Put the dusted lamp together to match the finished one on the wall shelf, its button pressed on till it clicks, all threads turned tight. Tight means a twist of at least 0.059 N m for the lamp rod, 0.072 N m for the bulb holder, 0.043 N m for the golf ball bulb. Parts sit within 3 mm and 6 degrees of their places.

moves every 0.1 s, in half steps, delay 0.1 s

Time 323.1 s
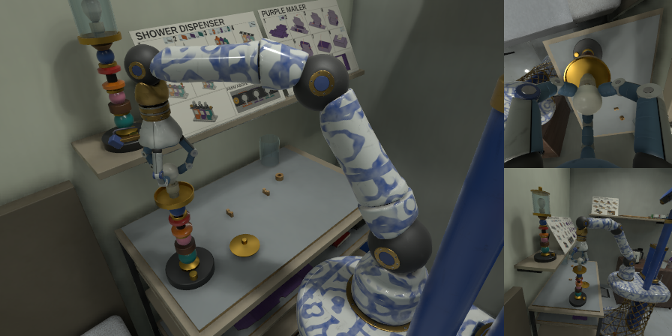C533 R448600401500600499513501599035t500474633i522512632m477512632e528545387

R503500501500600500500e503496489
R503498501501600502500
R503498501501600502500
R502498499500600500500
R502498499500600500500
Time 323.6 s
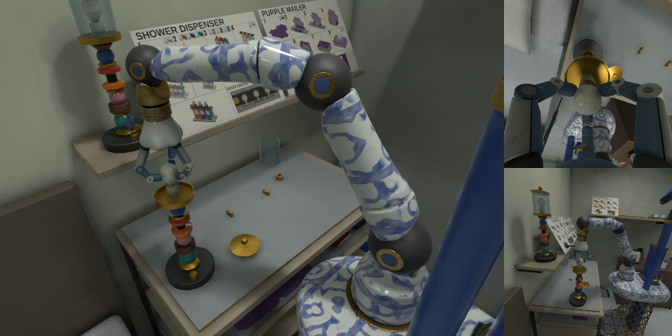C533 R449600401499600500589501546035t500474633i522512632m477512632e529544383

R503498501500578500500
R502498499500536500500
hold
hold
hold
R501498502500500500500
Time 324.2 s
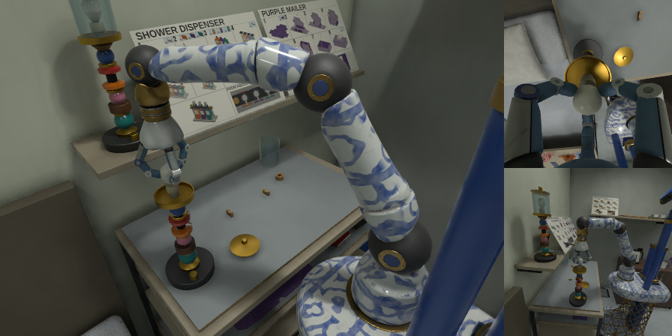C533 R449600401500600500600500502035t500474633i522512632m477512632e528543381

Rt500502499i497498498m503498498
R502498499t500499500i500499500m501500500
Ri501500500m499500500
Rt500499500i501501500m499501500
Rt500498500i502502500m498501500
Rt500497500i502502500m497502500
Rt500496500i503502500
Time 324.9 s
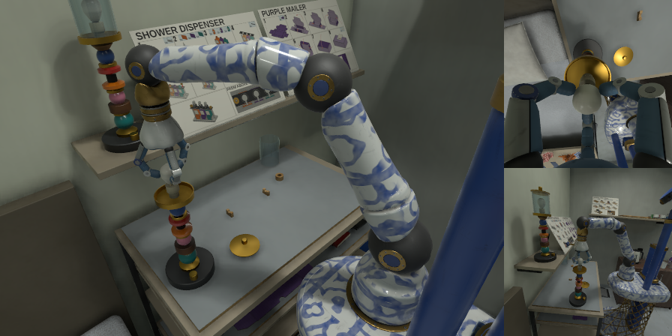C533 R449600401500600500600500502040t500471633i524513632m475513632e528543381

Rt500498500
Ri502501500m499501500
Ri501501500
R501500502500476500500m500501500
R501500502500436500500
R500500500500410500500e504504519
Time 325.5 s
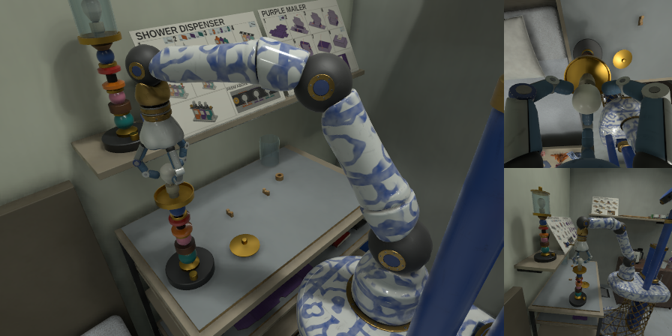C533 R449600401500600500599500517046t500469633i527515633m473515633e528543381

R500500500500402500500
R499500503500400500500
R498500501500400500500
R500500500500400500500
R501498502500400500500
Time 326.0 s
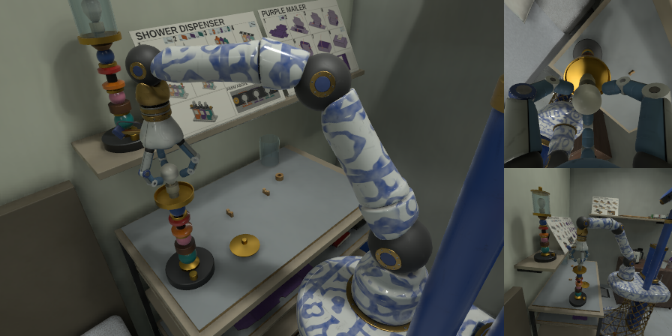C533 R449600401499600500544501590046t500469633i527515633m473515633e529544385

R500498500502400499500
R498500501500400500500e499508522
R498502501499400498500
R500500500500400500500
R499500498500400500500
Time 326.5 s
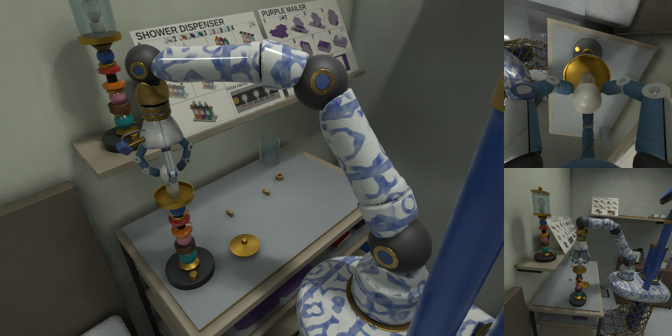C533 R448600401500600499451501587046t500469633i527515633m473515633e529546390

R500498500502400499500e499512522
R500500500502400499500
R500500500499400498500
R501500497499400498500
R499500498500400500500
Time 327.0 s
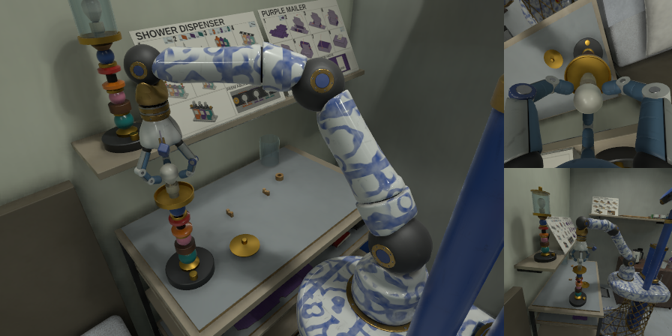C533 R448600401500600499400501509046t500469633i527515633m473515633e529548395

R500500500500400500500
R500500500500400500500e498514524
R502500499500402500500
R502500499502400499500
R501500497502400499500
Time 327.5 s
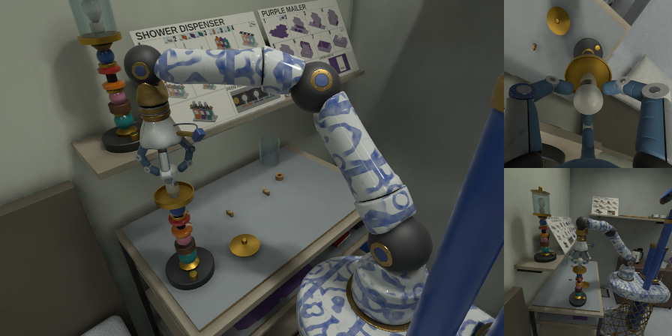C533 R449600401500600500436500424046t500469633i527515633m473515633e529551400

R500500500499400498500e496520524
R501500502500400500500
R503500501500400500500
R502500499500400500500
R500500500500400500500e494522520
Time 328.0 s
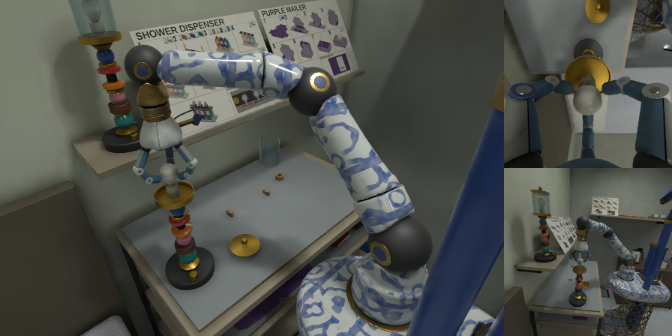C533 R449600401500600500526500404046t500469633i527515633m473515633e528555406

R500500500502400499500
R500500500502400499500
R502500499500424500500
R501500502500464500500
hold
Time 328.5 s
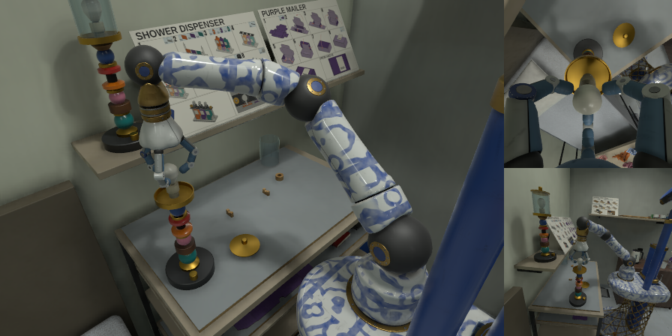C533 R449600401500600500589500454046t500469633i527515633m473515633e527560410

hold
Rt500504500i496498500m504498500
Rt500509500
Rt500507500i496498500m504497500
Rt500500499i496498500m504497500
R502500499t500500499i499500500m501499500
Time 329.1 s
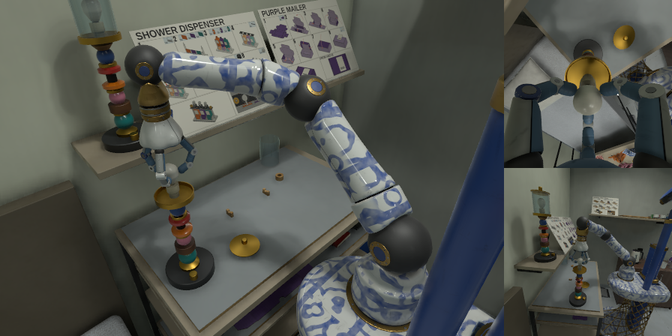C533 R449600401500600501589500455037t500474634i523513633m476514633e527560410

Rt500503498i497499498m503498498
Rt500506497i495497497m506497496
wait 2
Rm505496497
R502498499500522500500t500503499i497498499m503498499e500500500
R502498499500564500500
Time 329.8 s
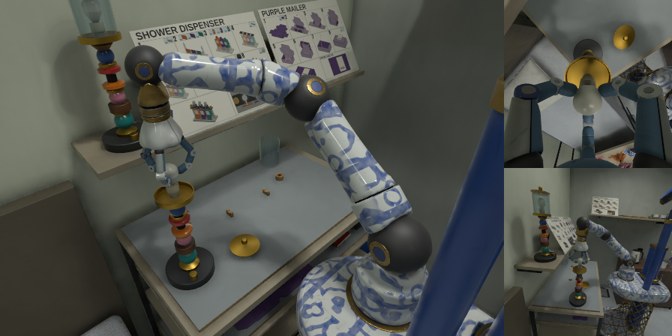C533 R449600401500600501589500455035t500474632i522512632m477513632e527560410

R500500500500592500500i497498498m504497498
R499500498500600500500t500504498i496498498
R499500498500600500500t500505498m505496497e505484485
R500498500501600502500i495497498
R500498500501600502500
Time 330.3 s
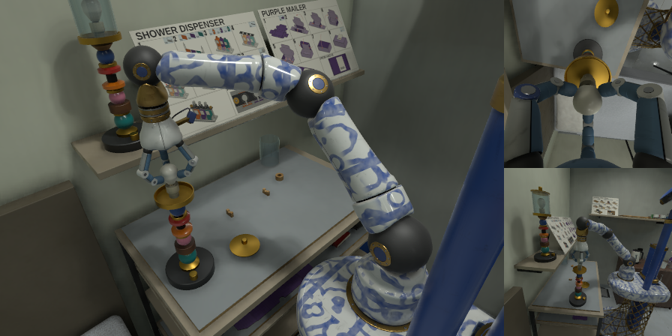C533 R449601401501600501529500404035t500474633i522512632m477513632e527556406

R500500500498600501500i495497497
R498500501498600501500e502490485
R498498501500600500500
R498498501500600500500
R500500500500600500500
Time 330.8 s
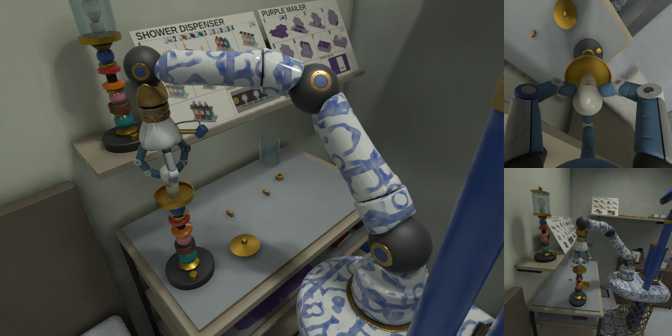C533 R449601401501600500438501422035t500474633i522512632m477513632e528552401

R500498500500600500500
R499498503501600502500e503490486
R499500503501600502500
R501500502498600501500
R501498502498600501500
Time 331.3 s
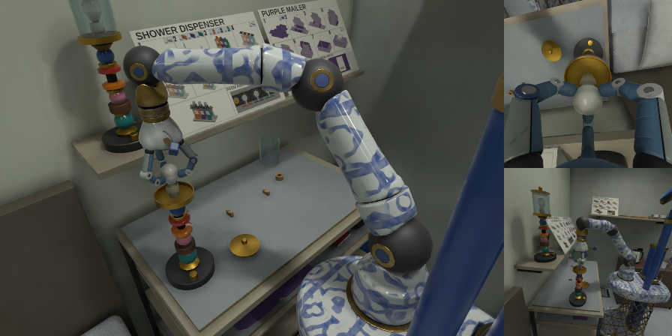C533 R448601401501600500400501507035t500474633i522512632m478513632e529549396

R501498502500600500500
R501498502500600500500
R501500502501600502500
R501498502501600502500e503494489
R501498502500600500500
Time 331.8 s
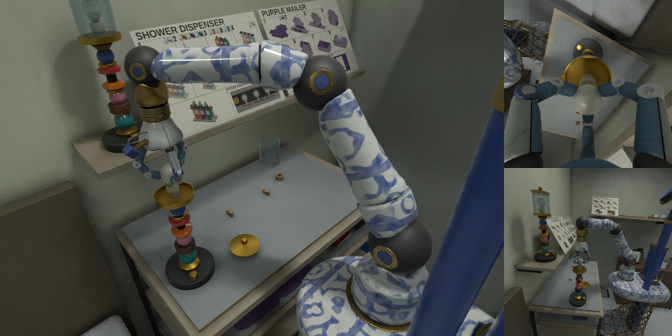C533 R448601401500600499449500586035t500474633i522512632m478513632e529546390

R502500503500600500500
R503500501501600502500
R503498501501600502500m504495497
R503498501500602500500
R503500501500602500500
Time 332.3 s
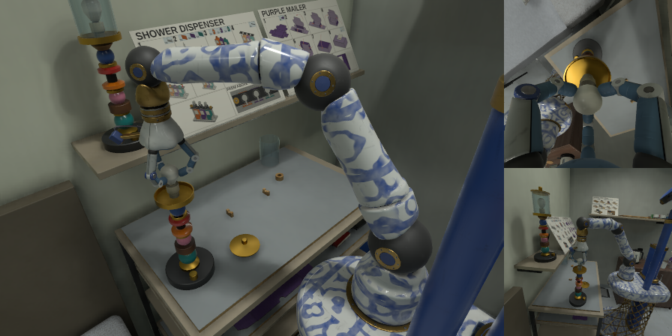C533 R449601401500600500541500591035t500474633i522511632m478513632e529544386

R503500501500600500500
R503498501500600500500
R502498499501600502500e502496492
R502500499501578502500
R501498502500536500500
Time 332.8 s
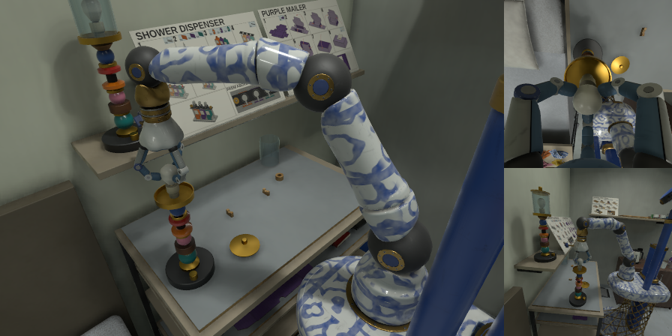C533 R449601401500600500598500518035t500474633i522511632m478512632e528543382

R500498500500508500500
hold
R503498501500500500500
hold
Rt500504498i496498498m503497498
Rt500501499i499499499m501499499
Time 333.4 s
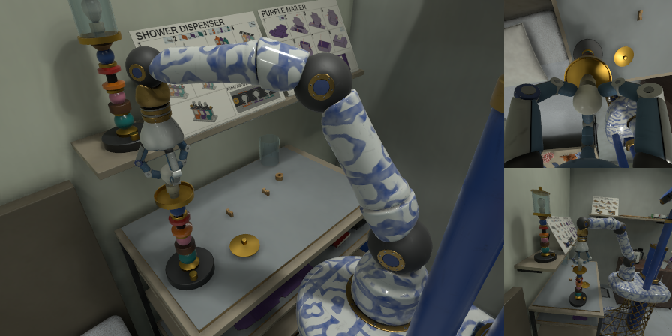C533 R449601401500600500600500502036t500473633i522511632m477512632e528543382

Rt500499500i501500500m499500500
Rt500499500i501501500m499501500
R500500500t500498500i502501500m499501500
Rt500498500i502502500m498501500
Rt500497500i503502500m497502500
hold
Ri502502500
hold
R500498500500492500500
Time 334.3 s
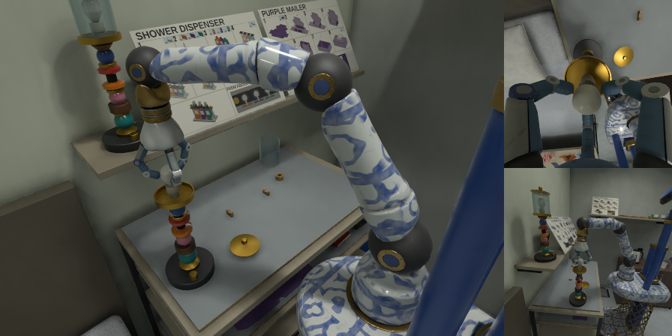C533 R449601401500600500600500501045t500469633i527514632m473515632e528543382

R500498500500456500500m500501501
R500500500500416500500i500501501
R500500500500398500500
R501500502500394500500
R499500503500394500500
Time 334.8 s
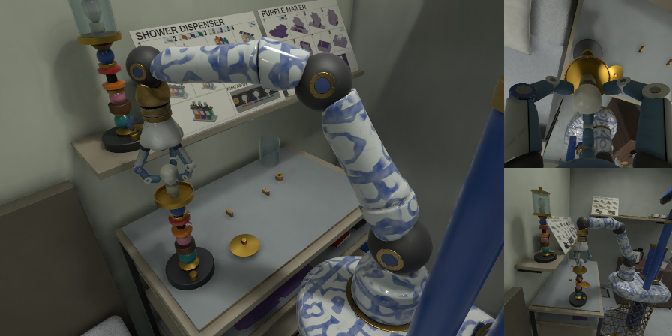C533 R449601401499600500579501561046t500469633i527516633m473516633e529544383

R499500503502402499500
R500500500500440500500
R502500499500480500500
hold
R500500500500500500500t500501500i497498500m503498500
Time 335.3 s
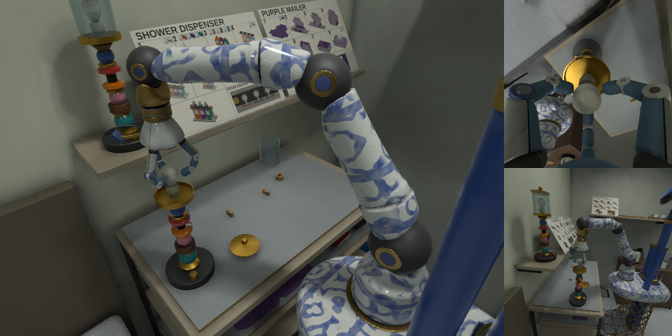C533 R449601401499600500533500594046t500469633i527516633m473516633e529544386

Rt500507500i495497500m504497500
R500498500t500509500m505497500
Rt500503500i495497500m505497500
Rt500501499i499499500m501500500
Rt500503497i495497497m504497497
Rt500508495i491495494m508495494
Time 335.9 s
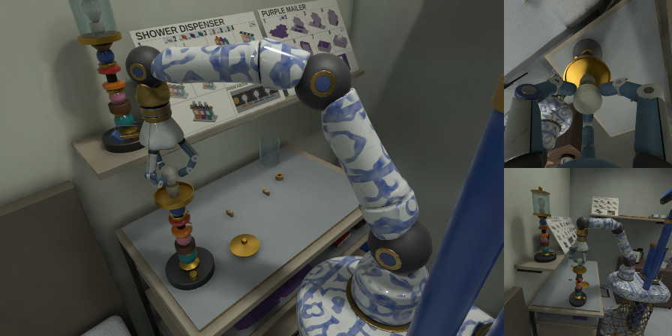C533 R449601401499600500533500594037t500473634i523513634m478513633e529544386

Rt500510495i489494493m511494493
hold
Rm509495495
R501498502500502500500t500508496
R501498502500512500500
R501498502500520500500
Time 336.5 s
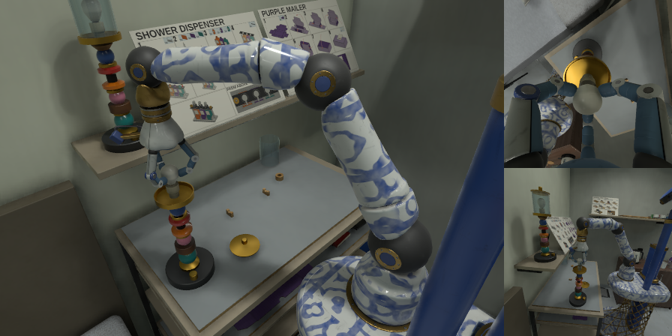C533 R449601401499600500534500594034t500474633i521512632m479512632e529544386

R501498502500524500500
R501498502500528500500e500500504
R500498500500528500500
R501498502500524500500
R501498502500514500500
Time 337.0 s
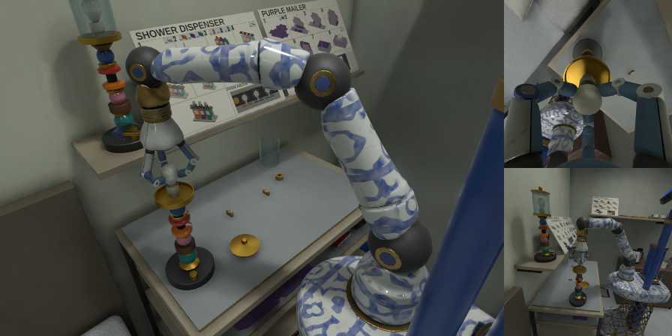C533 R449601401500600500554500584034t500474633i522512632m479513632e529544386

R501498502500506500500
Rm508493495
hold
hold
R500498500500512500500t500510495i487493493m511492494
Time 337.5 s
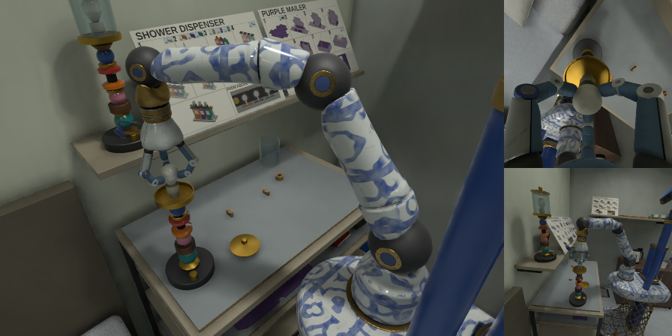C533 R449601401500600500560500580034t500474633i522512632m479512632e529544385

R500498500500522500500i487493492m511492493
R501498502500526500500
R501498502500526500500t500511494m511491493
R500498500500526500500
R500498500500524500500
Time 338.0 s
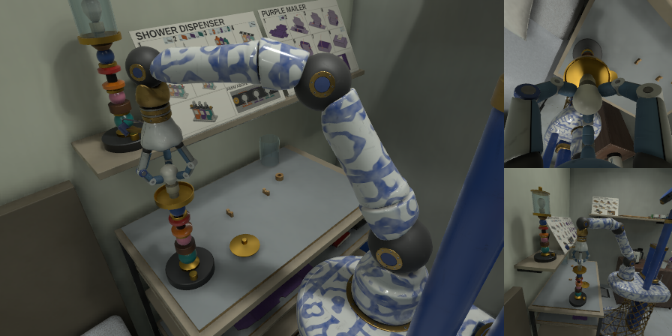C533 R449601401500600500573500568034t500474633i522511632m479512632e528544384

R501498502500516500500
hold
hold
hold
Rt500508496i490495494m508493495
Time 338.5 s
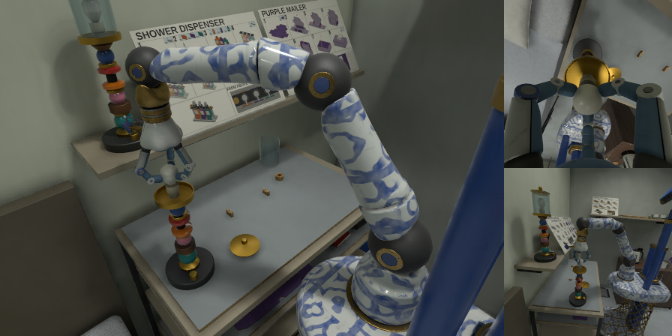C533 R449601401500600500580500559033t500474632i522512632m479512632e528544384

Rt500503499i496498499m503498499
Rt500499500i501500500m500501500
Rt500499500m499501500
Rt500499499i501501499m499501499
R500500500t500498499i502501499m498501499
Rt500495500i505503500m495503500
Rt500494502i506504503m494504503
Rt500496502m495503503
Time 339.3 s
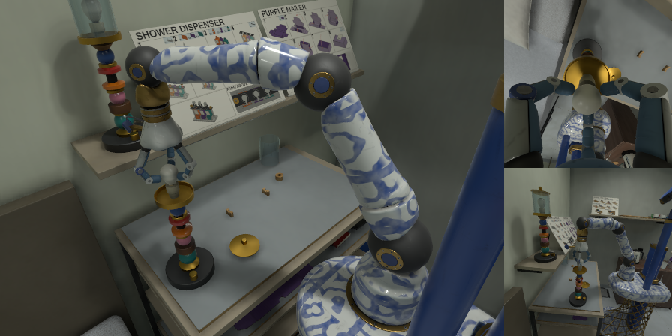C533 R449601401500600500581500559044t500469633i526514632m474515632e528544384

hold
Ri501501501
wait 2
R500484500t500497505i504503506m495502506
R501468502t500490512i509505512m491504512
R503458505502504503500t500485511i513508510m487507510
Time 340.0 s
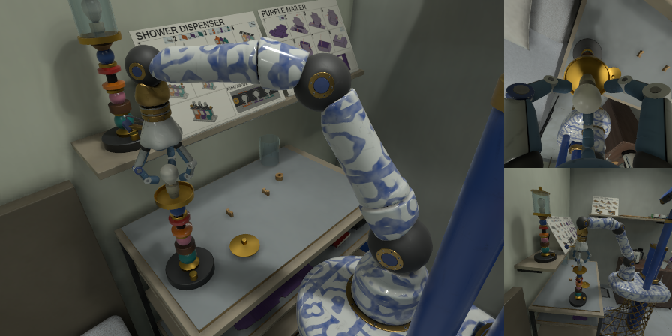C533 R449600401500600500581500559054t500465636i531517637m469518636e528544384

R504456514508510505500t500483506i514508505m486508505
R508470528515516510500t500484501i514508501m486509501
R514492543522522513500t500486499i513507500m487508500
R530510561528524516500t500490500
R541522576534524514500t500495500
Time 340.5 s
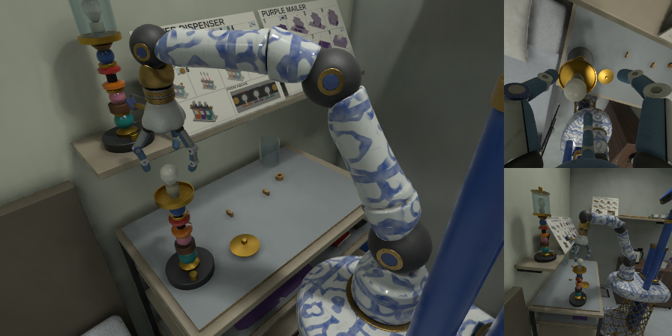C533 R450592408494599511587500549102t500441646i551529647m449530646e533541381

R557534582534518510500
R565546584531508505500
R570554581526500501500
R571556579522494498500
R574558579521488496500
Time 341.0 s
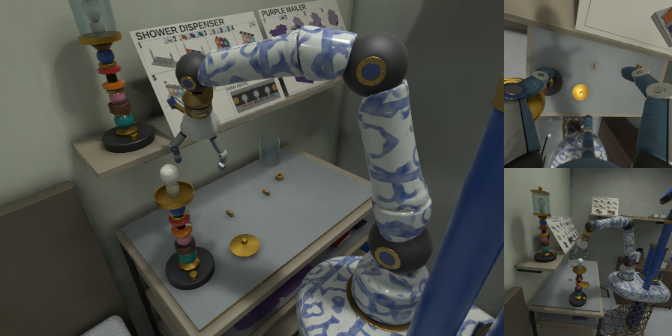C533 R466602430489591539593495537112t500436647i555532647m445532646e547534374

R572560580521484496500
R570560581521480496500
R569558582521478496500
R565556584520476498500
R563556588520474498500
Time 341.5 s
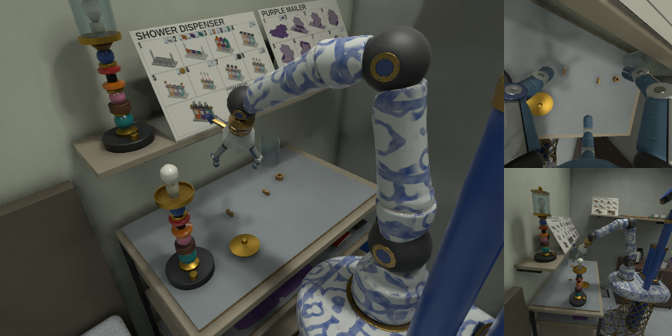C533 R485618453484582555586484549112t500436646i556532647m444532646e553533373

R560552595521474499500
R556548597521476499500
R547540589516478500500
R538534578512480500500
R538526582514482501500e452526541
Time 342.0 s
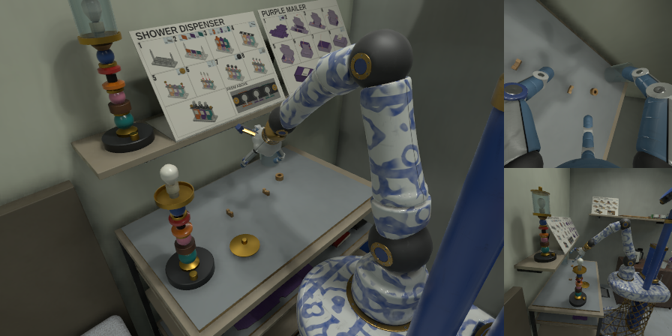C533 R500632478472573563572474564112t500436646i556532647m444532646e550536384

R536522598517480501500e452536555
R535522612517478501500e468546578
R537520618514480501500e484552589
R532514619513482502500e494558590
R528510619514482503500e503566590
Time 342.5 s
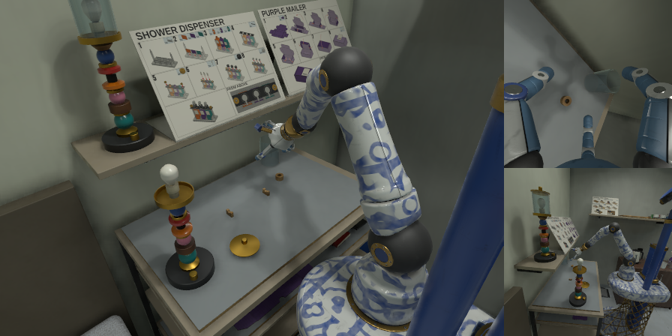C533 R509638506459564565560465572112t500436646i556532647m444532646e542546402

R527506617511482503500e510570585
R523502603508486502500
R514502581508490502500
R500508554
R492510533
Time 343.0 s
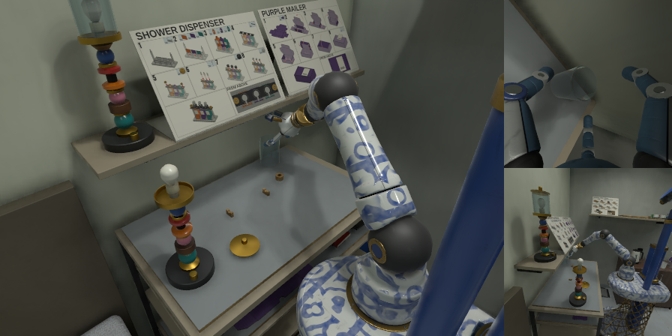C533 R515640534449559563550461577112t500436646i556532647m444532646e544564423

R492506514503500501500
hold
hold
R494508509
R488516519
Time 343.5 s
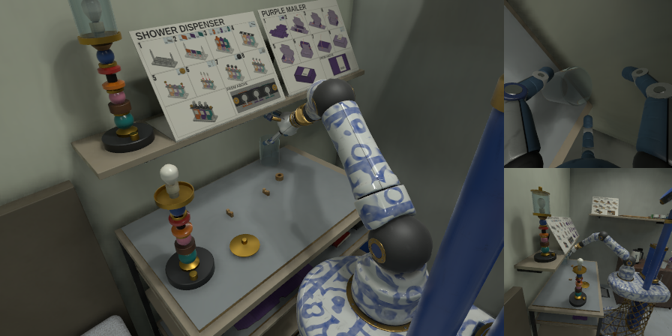C533 R514641538448557563550460577112t500436646i556532647m444532646e544568426

R482522525
R482524525
R484528524
R488532519
R493530511
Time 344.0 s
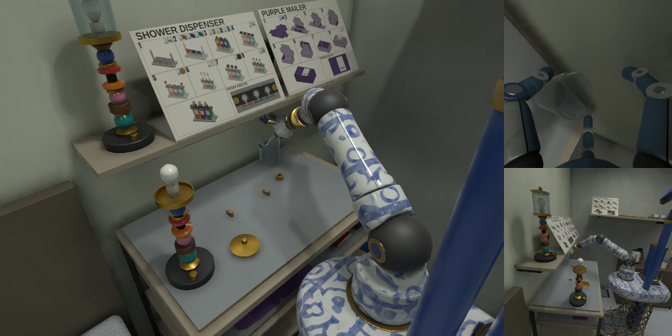C533 R510648544448558563549460577112t500436646i556532647m444532646e542577431

R498526504
R500514500
hold
hold
Rt500507500i497499500m503498500
